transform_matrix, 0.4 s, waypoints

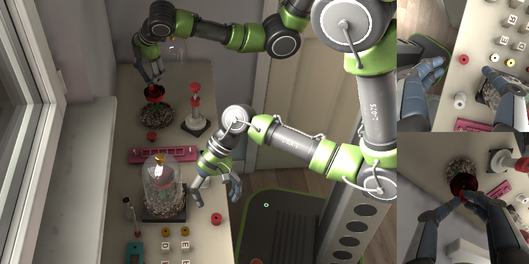R 577 -72 910, -4 9 -100, -93 35 7, 4, tips 0 -12 145, 12 9 146, -12 9 147. L 291 260 832, -15 27 -95, 88 48 0, 71, tips 0 45 145, 12 -44 147, -12 -44 147. Base. Camera 181 893 1795, 16 -65 -74, -97 -24 -1
right matrix: -0.358 -0.933 -0.042 0.577 -0.931 0.353 0.090 -0.072 -0.069 0.071 -0.995 0.910; gripper: 0.004; thumb: 0.000 -0.012 0.145; index: 0.012 0.009 0.146; middle: -0.012 0.009 0.147
left matrix: -0.456 0.878 -0.146 0.291 0.836 0.478 0.268 0.260 0.305 0.000 -0.952 0.832; gripper: 0.071; thumb: 0.000 0.045 0.145; index: 0.012 -0.044 0.147; middle: -0.012 -0.044 0.147
base: 0.000 0.000 0.000

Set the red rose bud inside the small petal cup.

right matrix: -0.357 -0.932 -0.054 0.570 -0.932 0.351 0.094 -0.077 -0.069 0.084 -0.994 0.897; gripper: 0.000; thumb: 0.000 -0.007 0.143; index: 0.012 0.006 0.145; middle: -0.012 0.005 0.145
left matrix: -0.456 0.878 -0.145 0.291 0.836 0.478 0.268 0.260 0.305 0.001 -0.952 0.832; gripper: 0.072
